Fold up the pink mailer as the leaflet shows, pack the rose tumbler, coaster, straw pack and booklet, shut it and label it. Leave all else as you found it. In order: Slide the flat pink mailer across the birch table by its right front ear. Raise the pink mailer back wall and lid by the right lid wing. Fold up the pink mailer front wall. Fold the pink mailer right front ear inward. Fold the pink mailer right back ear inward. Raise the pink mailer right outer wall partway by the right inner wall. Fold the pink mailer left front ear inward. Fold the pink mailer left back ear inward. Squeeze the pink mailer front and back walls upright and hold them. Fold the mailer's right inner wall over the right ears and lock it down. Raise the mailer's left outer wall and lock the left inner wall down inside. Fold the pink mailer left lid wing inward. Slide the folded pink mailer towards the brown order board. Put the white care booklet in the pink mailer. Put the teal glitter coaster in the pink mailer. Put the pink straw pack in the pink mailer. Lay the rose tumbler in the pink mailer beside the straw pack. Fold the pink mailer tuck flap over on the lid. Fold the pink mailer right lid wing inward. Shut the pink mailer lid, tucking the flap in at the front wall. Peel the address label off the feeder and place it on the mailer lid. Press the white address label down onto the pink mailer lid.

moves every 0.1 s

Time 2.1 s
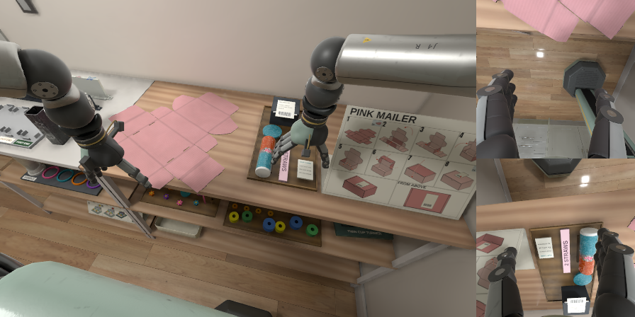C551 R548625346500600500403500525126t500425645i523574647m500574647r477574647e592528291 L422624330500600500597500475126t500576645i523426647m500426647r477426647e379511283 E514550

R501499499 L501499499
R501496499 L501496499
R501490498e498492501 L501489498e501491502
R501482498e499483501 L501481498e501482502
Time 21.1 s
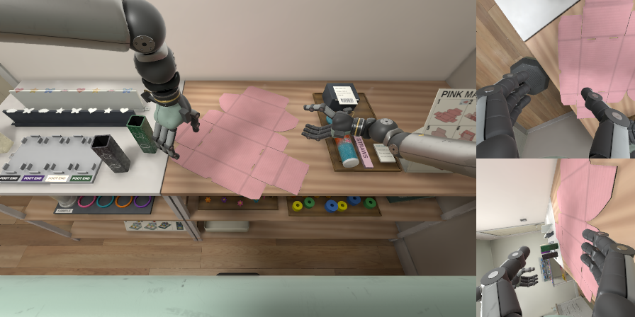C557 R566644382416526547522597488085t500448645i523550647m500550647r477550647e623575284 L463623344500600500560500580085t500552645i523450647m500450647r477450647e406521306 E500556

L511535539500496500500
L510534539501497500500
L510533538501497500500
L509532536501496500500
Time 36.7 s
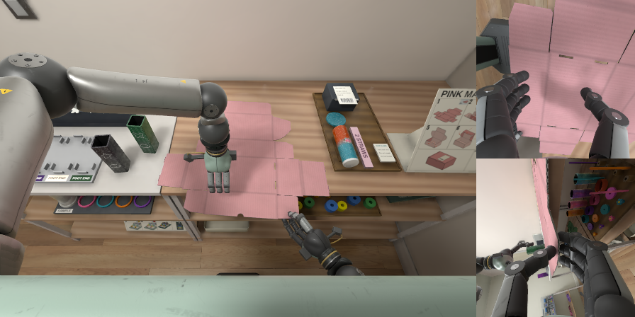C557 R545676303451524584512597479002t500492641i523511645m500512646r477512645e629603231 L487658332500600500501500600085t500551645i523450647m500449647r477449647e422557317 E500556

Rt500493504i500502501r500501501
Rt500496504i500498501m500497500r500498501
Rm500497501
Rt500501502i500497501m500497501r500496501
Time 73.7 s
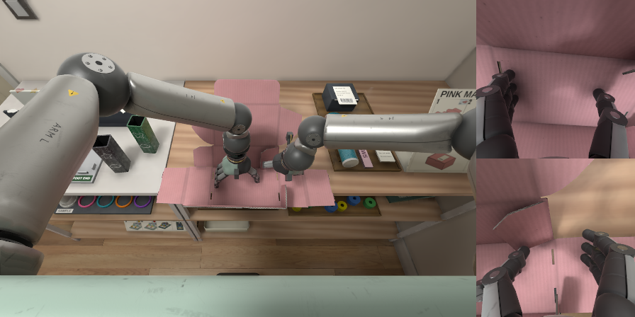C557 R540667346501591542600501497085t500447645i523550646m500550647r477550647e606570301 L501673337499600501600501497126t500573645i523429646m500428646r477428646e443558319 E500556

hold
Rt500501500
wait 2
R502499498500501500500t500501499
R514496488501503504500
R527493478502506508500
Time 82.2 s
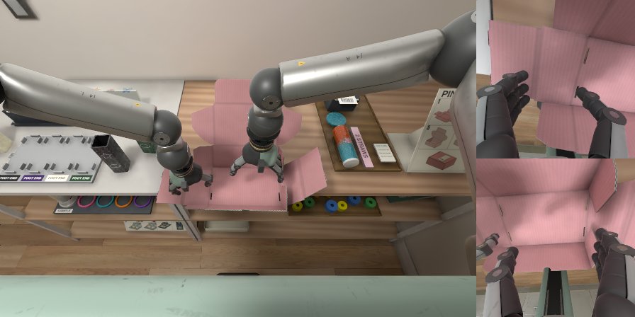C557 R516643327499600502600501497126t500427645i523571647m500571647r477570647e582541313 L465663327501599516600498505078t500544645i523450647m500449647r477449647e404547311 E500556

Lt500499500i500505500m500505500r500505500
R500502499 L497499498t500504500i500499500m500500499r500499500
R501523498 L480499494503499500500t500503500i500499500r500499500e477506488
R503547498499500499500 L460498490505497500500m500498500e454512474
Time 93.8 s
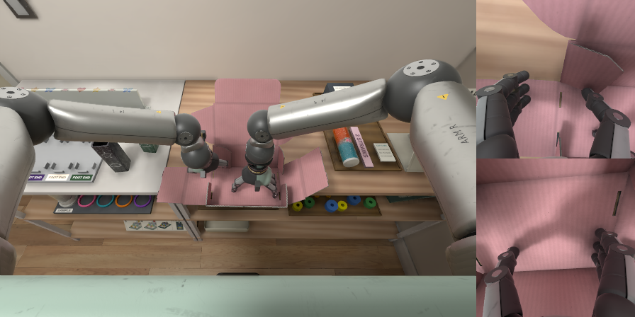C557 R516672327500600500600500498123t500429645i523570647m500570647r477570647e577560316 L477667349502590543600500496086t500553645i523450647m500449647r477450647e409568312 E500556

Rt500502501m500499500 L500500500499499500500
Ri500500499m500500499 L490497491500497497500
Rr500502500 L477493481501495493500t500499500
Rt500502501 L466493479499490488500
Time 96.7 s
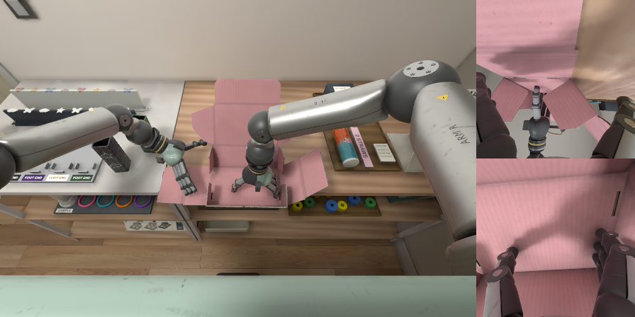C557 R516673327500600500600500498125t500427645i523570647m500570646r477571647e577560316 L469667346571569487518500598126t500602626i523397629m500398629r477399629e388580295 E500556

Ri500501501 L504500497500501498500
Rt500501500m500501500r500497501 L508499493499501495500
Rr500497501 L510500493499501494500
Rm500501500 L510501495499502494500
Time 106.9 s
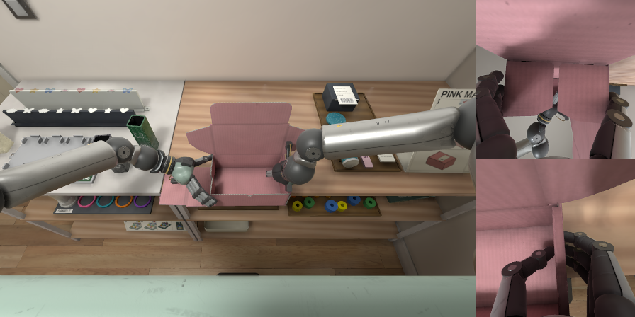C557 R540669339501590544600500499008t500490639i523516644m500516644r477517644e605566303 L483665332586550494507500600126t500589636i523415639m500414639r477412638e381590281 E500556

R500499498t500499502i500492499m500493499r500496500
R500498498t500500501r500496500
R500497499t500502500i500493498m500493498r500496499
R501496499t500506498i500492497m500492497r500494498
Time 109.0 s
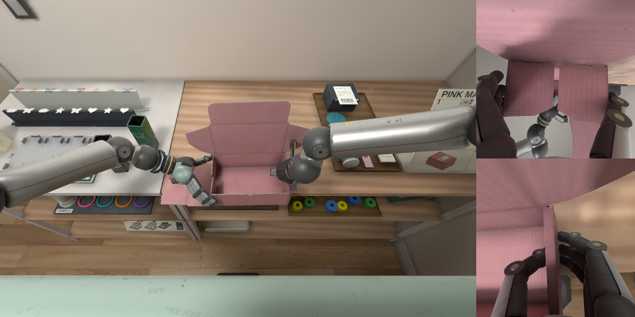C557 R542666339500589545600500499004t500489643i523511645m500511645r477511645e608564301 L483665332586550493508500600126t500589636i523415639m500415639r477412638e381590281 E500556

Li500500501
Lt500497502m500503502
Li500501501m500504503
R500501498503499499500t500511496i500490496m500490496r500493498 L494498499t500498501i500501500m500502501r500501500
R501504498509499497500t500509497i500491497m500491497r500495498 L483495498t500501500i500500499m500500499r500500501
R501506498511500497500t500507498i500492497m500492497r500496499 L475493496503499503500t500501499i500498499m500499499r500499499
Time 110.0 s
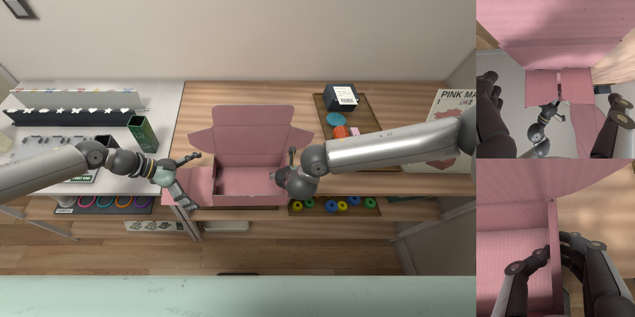C557 R542668339504581559600496499004t500488644i523511646m500510645r477510646e607568301 L467661329577563508503484599126t500594632i523407634m500407634r477406634e369580270 E500556

R500514498506499499500t500513494 L472492484519494519500m500491494r500492495
R501515498506500499500t500506497i500496499m500496499r500497499 L479494488514495515500
R501516498t500499500i500499500m500499500r500499500 L491497496506497507500i500498499
R501517499i500501500m500500499r500501500 L500500501501499502500
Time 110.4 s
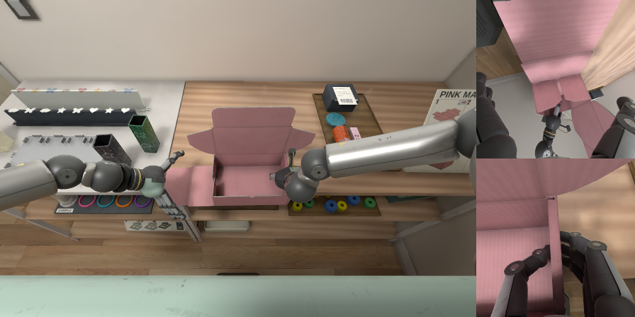C556 R543669340504579561600495500006t500488644i523512646m500511646r477511646e608570302 L458659326562574527502464593126t500602625i523398629m500400630r477398629e363573261 E500556

R501515501t500499500m500501500 L502500502
Rt500499500r500501500
Rt500499500i500501500m500501500r500501500
Rt500495500i500505500m500505500r500505500
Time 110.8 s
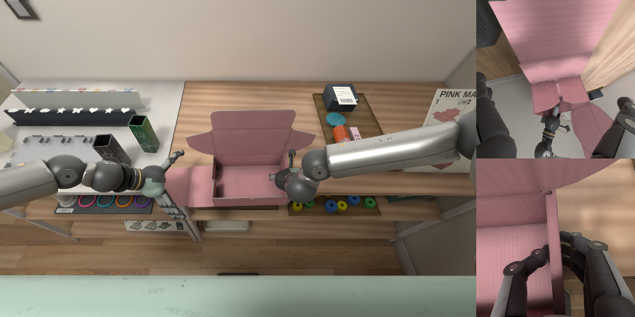C556 R542670339503580560600496499009t500486644i523513646m500513646r477512646e608570302 L458659326562574527502464593126t500602625i523397629m500400630r477398629e362574261 E500556

Rt500491500i500509500m500510500r500509500
Rt500488500i500512500m500512500r500512500
Rt500488501i500511501m500511501r500511501
hold
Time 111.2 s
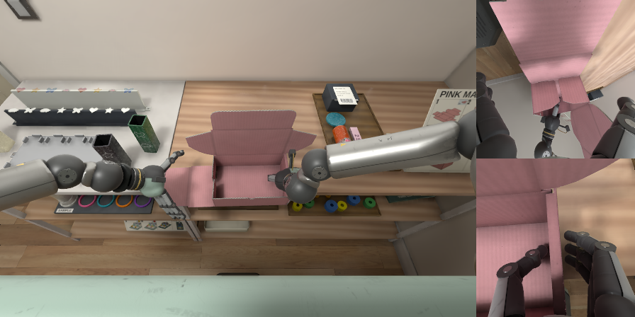C556 R543670339503580560600496500030t500476644i523524646m500524646r477524646e608570302 L458659326562574527502464593126t500602625i523397629m500400630r477398629e362573261 E500556

Ri500504500r500504500 L503500503
Rm500502500r500502500
L502501503
Rt500499500
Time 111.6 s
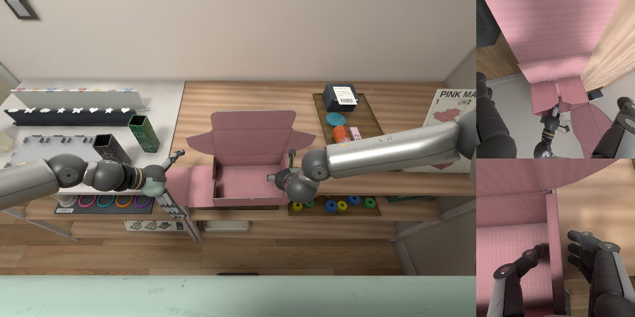C556 R543670339503580560600496500039t500471645i523528647m500528647r477527647e608570302 L458659327562574527502464593126t500602625i523397629m500400630r477398629e363574262 E500556

L502500501
hold
Lt500499501i500502501m500499500r500501501
L501500501t500493508i500509507m500507506r500508507
Lt500483515i500518513m500518513r500518513
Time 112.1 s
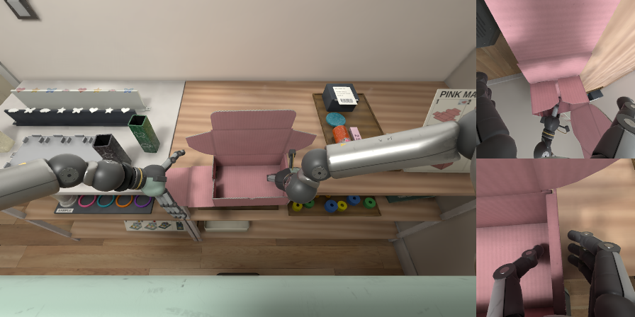C556 R543670339503580560600496500039t500471645i523528647m500528647r477527647e608570302 L458659327562574527502464593126t500601626i523400631m500400631r477400631e363574262 E500556

Lt500476518i500524515m500524515r500524515
Lt500479514i500520511m500520511r500521511
hold
hold
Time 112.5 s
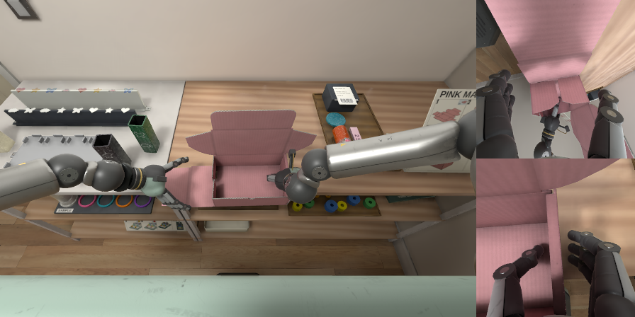C556 R543670339503580560600496500039t500471645i523528647m500528647r477527647e608570302 L458659327562574527502464593126t500579643i523424645m500424645r477424645e363574262 E500556

Li500502501r500502501
Lt500498501i500502501m500502501r500502501
R502505504t500496500i500504500m500504500r500504500 L499501499501501503500t500495501i500505501m500505501r500505501
R502492504t500493500i500507500m500507500r500508500 L496504494503501507500t500492500i500508500m500508500r500509500
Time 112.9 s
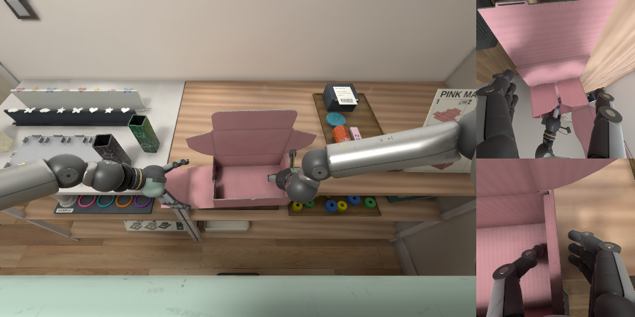C557 R543669339504580560600495500043t500469645i523530647m500530647r477529647e608569301 L457660326560575528504463593126t500574646i523429647m500429647r477429647e363574261 E500556

R498474499503500501500t500490500i500509500m500509500r500510500 L495505491504502509500t500490500i500510500m500510500r500511500
R497455488497499503500i500507500m500507500e507485498 L496504488504502509500t500490500i500511500m500510500r500510500
R499447482493501504500e504473502 L495503487504502509500t500491499i500511500m500510500r500510500
R499451482489507505500e495460509 L493504487504502509500t500493499i500511500m500511500r500510500
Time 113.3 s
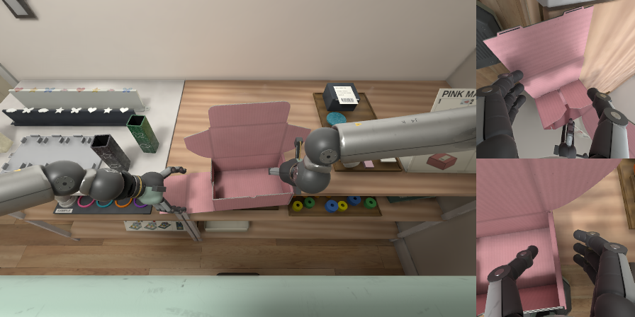C557 R542650333500584554600500499058t500461645i523537647m500537647r477537647e610562300 L454661320550581531512458590103t500562646i523443647m500442647r477443647e361572258 E500556

R497461486486515507500e485448514 L493505488504502509500t500494499i500511500m500511500r500511500
R494478493485527511500e478451514 L493506489504502509500t500493500i500511500m500511500r500511500
R493491498484537513500e481466510 L493507489504502510500t500492500i500511500m500511500r500512500e500499501
R492496500483540514500e489481505 L494506489504502510500t500491500i500511500m500511500r500511500
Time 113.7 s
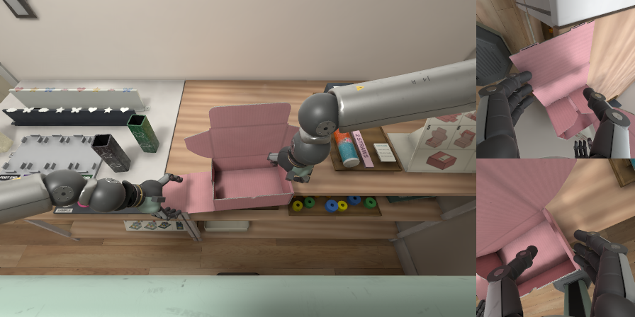C557 R539642330503594533589513455059t500461645i523538647m500538647r477538647e604544305 L451664316539585535521455587082t500554645i523456647m500455647r477457647e361572257 E500556

R489498500484540514500e491493504 L495505489504502510500t500491500i500505500m500505500r500505500
R485500500488542512500e487504507 L495505487504502510500t500490500i500505500m500505500r500504500
R481502501491543509500e481507510 L494505488504501510500t500490500
R479505502492543507500e476498511 L493506488504501510500t500500499i500502500m500502500
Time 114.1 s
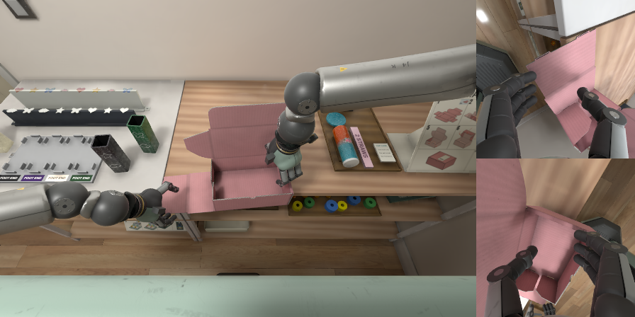C557 R531643331501599514542513410059t500461645i523538647m500538647r477538647e597543308 L447667311527588540530453583066t500544645i523462647m500461647r477461647e360572256 E500556

R479510503493540505500e475503511 L493507488504502510500t500490499i500507499m500508499r500507499
R482522504493532504500e478516510 L493506489505502510500t500499500i500501500m500501500r500501500
R487538503493521503500e482529508 L494506488505502510500t500496500i500499500r500499500
R493551502494509501500e483539505 L495505489505502510500
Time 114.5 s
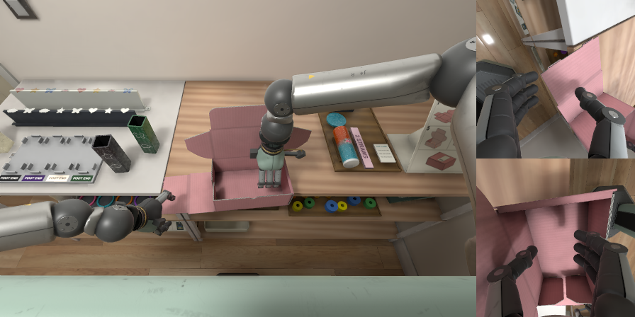C557 R524656332500600503501503400059t500461645i523538647m500538647r477538647e588549312 L444670307516588545540453579061t500541645i523463647m500463647r477463647e361574255 E500556

R496553501496502500500e485542503 L495506488504502510500
R498539501 L494505489504502510500
R500525499 L494506489505502510500
R501518499500500501500 L494505489505502509500
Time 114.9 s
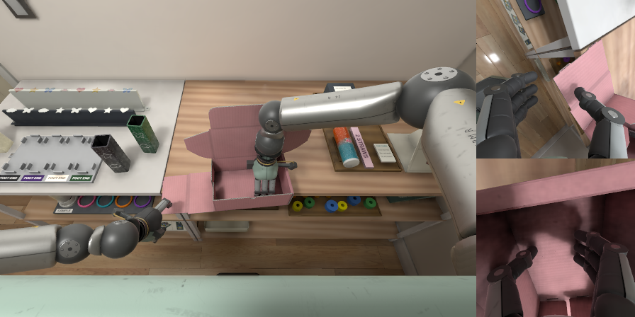C557 R523672333500600500500500400059t500461645i523538647m500538647r477538646e583562313 L441672302504586550549454574061t500540645i523463647m500462647r477462647e362578253 E500556

R501515499 L494504489504502508500
R501511499 L496503494503501505500
hold
L501500502500500501500
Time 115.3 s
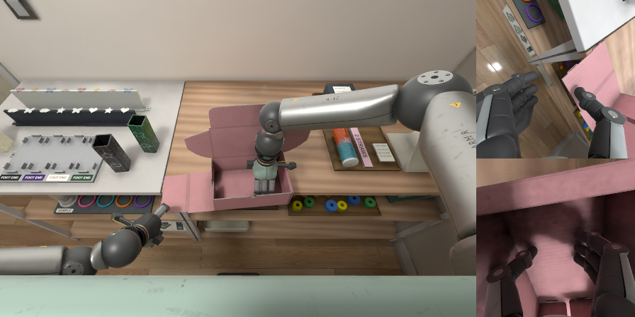C556 R523673334500600499500499400060t500461645i523538646m500538646r477538646e583563314 L439673301500585553553455572061t500540645i523463647m500462647r477462647e363582253 E500556

L501499502
hold
Rr500500501
Rt500499501i500500501
Rm500500501
L500499499
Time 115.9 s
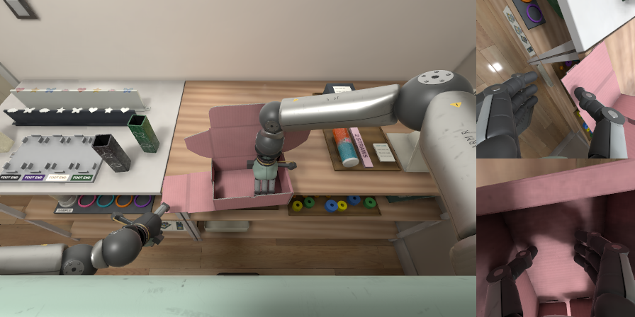C557 R523672334500600499500499400060t500461645i523538646m500538646r477538646e583563314 L439673301500585553553455572061t500540645i523463647m500462647r477462647e363582253 E500556

hold
hold
Ri500500502r500500502 L502500498
Rt500498501m500500502 L505507491501497498500
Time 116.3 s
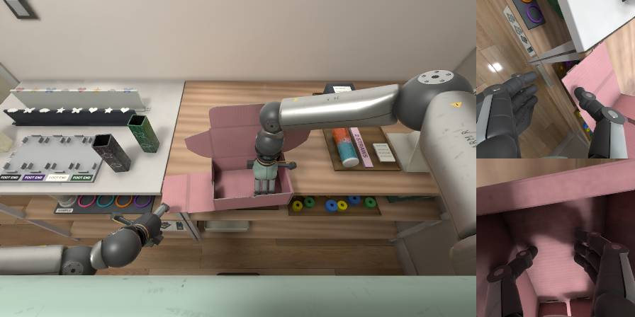C557 R523672334500600499500499400059t500461645i523538646m500538646r477538646e583563314 L439673301500585553553455572061t500540645i523463647m500462647r477462647e363582253 E500556

L507515483502495497500
Rm500500501r500500501 L504522483504495497500
L500531493508498497500
L497533508512503499500
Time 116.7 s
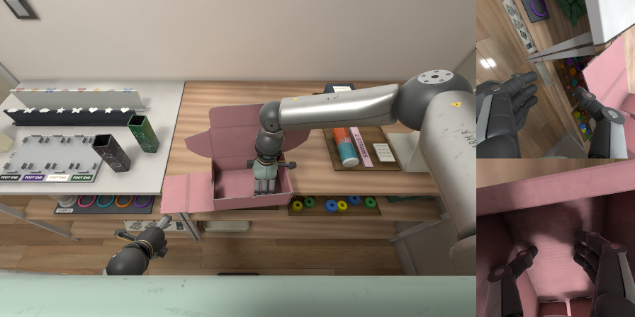C556 R523672334500600499500499400059t500461645i523538647m500538647r477538647e583563314 L440683295501582558546448572061t500540645i523463647m500462647r477462647e368594252 E500556

Ri500501500 L495524522513506504500
L496505526511507506500
Rt500497500 L498478517506507505500
L500458507501507503500
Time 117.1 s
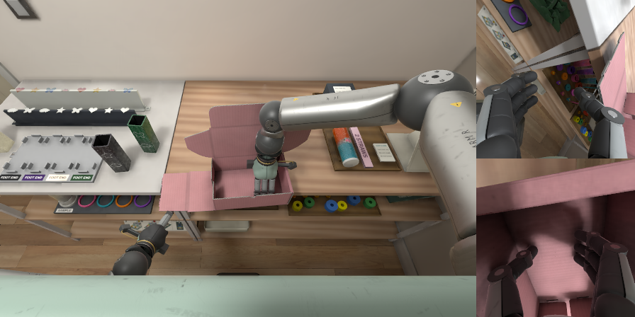C557 R523672334500600499500499400059t500461645i523538647m500538647r477538647e583563314 L439685304504572570556441558060t500539645i523463647m500462647r477462647e370597253 E500556

L502451504498508502500
Rm500501500r500501500 L505451505496510501500t500499500
L512453507495511499500
L519455509495513497500i500501500m500501500r500501500
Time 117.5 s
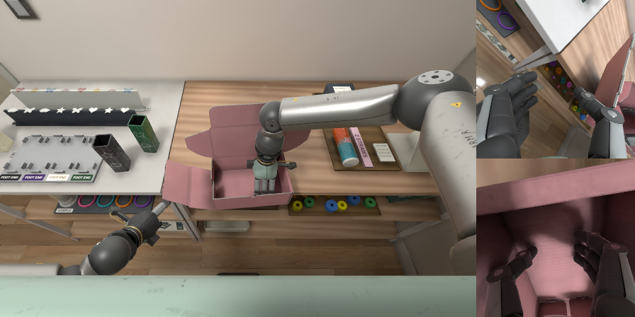C556 R523672334500600499500499400060t500460645i523538646m500538646r477538647e583563314 L442665306512575566565444551059t500539645i523463647m500462647r477462647e361580250 E500556

L523460510496514497500
L526466510496514497500i500501500r500501500
L532473513497514498500
Rt500497501 L536477516499514499500t500499500
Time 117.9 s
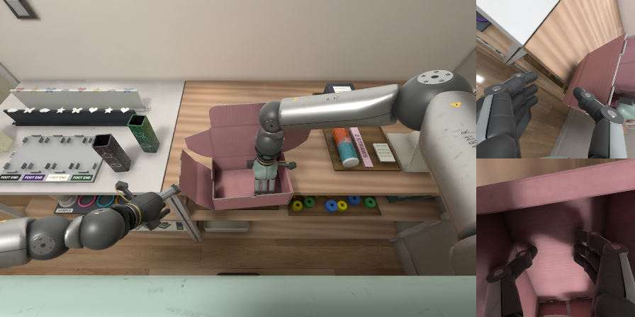C556 R523672334500600499500499400060t500461645i523538646m500538646r477538646e583563314 L453650311528576558573443539058t500538645i523463647m500463647r477463647e359569252 E500556

L540482518501514498500
L542486520502513499500e515517535
L542491522503512501500i500501500m500501500r500501500e521519541
L542496524504511503500t500499500i500502500m500502500r500502500
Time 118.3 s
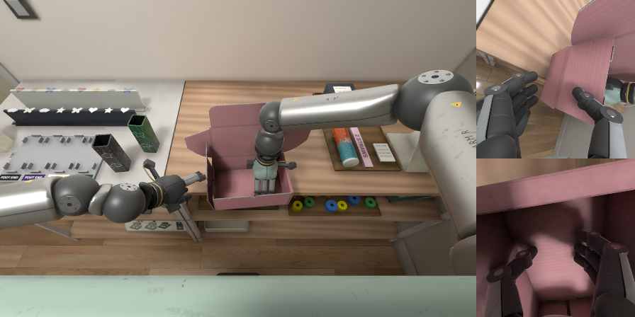C557 R523672334500600499500499400060t500461645i523538646m500538646r477538646e583563314 L471644319540574554578442522056t500537645i523463647m500463647r477463647e365575267 E500556

Rm500501501 L540505526506510507500t500497500
L536515526507508511500t500501500
Rt500497501r500501501 L527525524505504517500
L517530520503500521500t500500501i500502500m500502500r500502500
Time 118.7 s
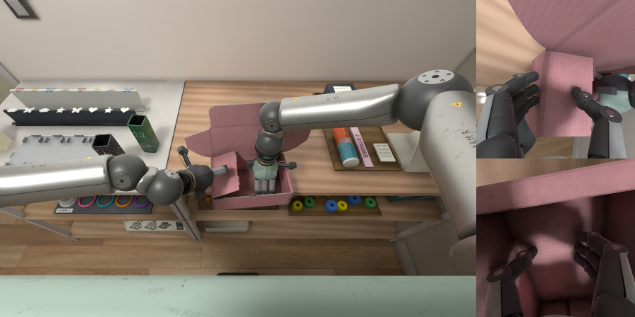C557 R523672334500600499500499400060t500461645i523538646m500538646r477538646e583563314 L485650330534575556589454507053t500535645i523465647m500465647r477463647e382584287 E500556

L509525515502498520500t500497500r500503500
L504520511502498517500t500493499i500503499m500504499r500507499
R501511498i500501501 L501519508500499517500t500493499r500508500e549512525
L498520506497499519500t500493499i500502500m500505499r500508500e556503531
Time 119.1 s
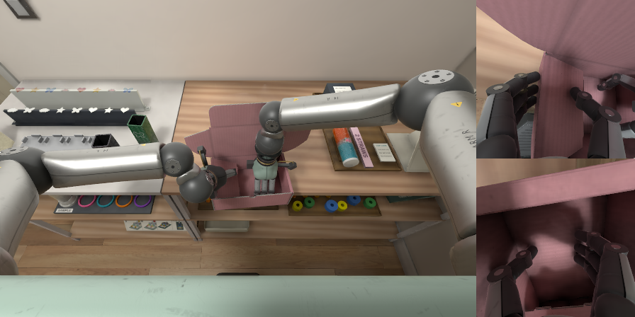C557 R523672334500600499500499400060t500461645i523538646m500538646r477538646e583563314 L487659335512580559598480507049t500532644i523467646m500465646r477463646e402591300 E500556

L497520505492499517500t500493499i500503500m500506500r500508500e549493528
L497521503488499513500t500493499i500505500m500507500e533488521
Rt500496501 L495519501488499507500t500493499i500506499m500507499r500506499e515488512
L494513500491500502500t500493499i500506499m500508499r500506499e500492504
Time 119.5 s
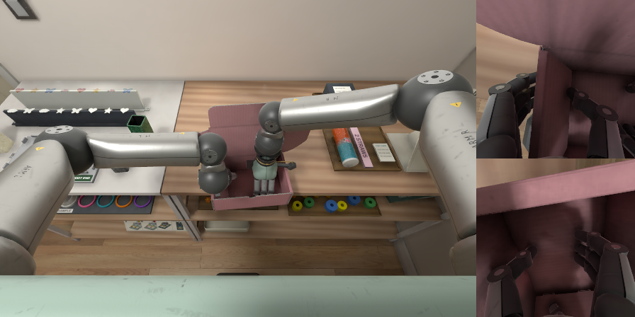C557 R522672334500600499500499400060t500461645i523538646m500538647r477538647e582563314 L485667336496588548600500508037t500526643i523471646m500471646r477470646e417587308 E500556

L495506500495500500500t500492499i500506499m500507499r500507499e495492503
L495501500t500492499i500506500m500506500r500507500e496491503
L496498500499500500500t500491498i500506500m500505500r500506500e497491503
L496497500t500490497i500506499m500506499r500506499e497490503
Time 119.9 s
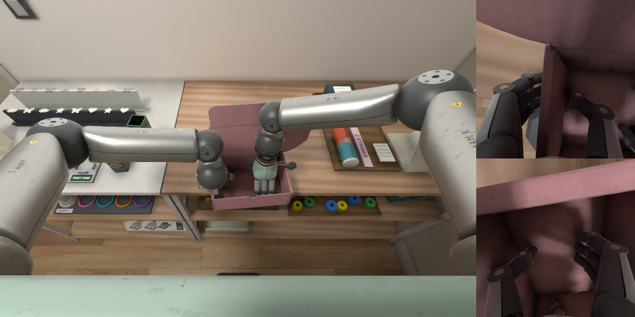C557 R522672334500600499500499400060t500461645i523538647m500538647r477538647e583563314 L483669336496590544600500508026t500521643i523478645m500477646r477477646e416583310 E500556

L496496500t500488496i500506499m500506499r500506499e497490503
L496496500t500487496m500506499r500506499e498490503
L496496500t500486495i500505499e499490503
L496496500501500500500t500484495i500505499m500506499r500505499e499490503
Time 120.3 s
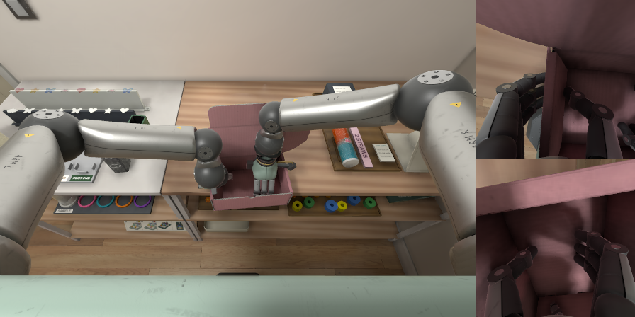C557 R522672334500600499500499400060t500461645i523538647m500538647r477538647e583563313 L482668336496590543600500508022t500521644i523481645m500481646r477481646e416579311 E500556

L496495500t500483494i500505499r500505499e499490503
L495494500t500482493i500506499m500506498r500505499e499490503
Rt500495501 L495494500501500500500t500480492i500506499m500506498r500506499e499489503
L495495500t500479491i500506498m500507498r500506498e499489503
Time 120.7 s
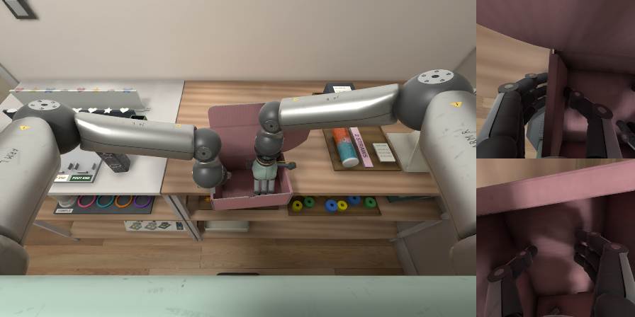C557 R522672334500600499500499400060t500461645i523538647m500538647r477538647e582563313 L482666336497589545600500508020t500520644i523483646m500483645r477482646e416575312 E500556

Rt500495500 L495496500501499501500t500478491i500506498r500506498e499493503
Lt500477490i500507498m500507498r500507498
hold
Lt500476489i500507498m500507498
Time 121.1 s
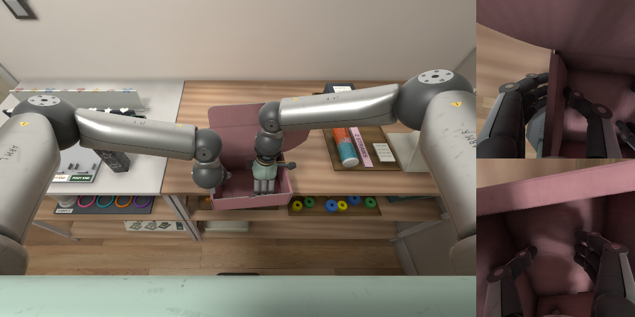C557 R522672334499600499500499400060t500461645i523538646m500538647r477538647e582563313 L481666336496589545600500508019t500520644i523484645m500483646r477483646e416573313 E500556

Lt500475488m500508497r500507497
Rt500495501 Li500508497r500508497
Lt500474487
Lt500473487m500509497e499496501
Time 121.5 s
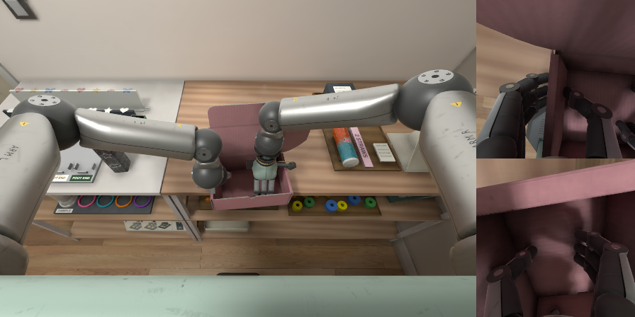C557 R522672334499600499500499400060t500460645i523538647m500538647r477538647e582563313 L482666336496589545600500508018t500520644i523484645m500484646r477483646e416573313 E500556

L496497500t500472486i500509497r500509497e499492503
L496496500e500491503
Lt500471485m500510496e500489503
Li500510496r500510496e499492502
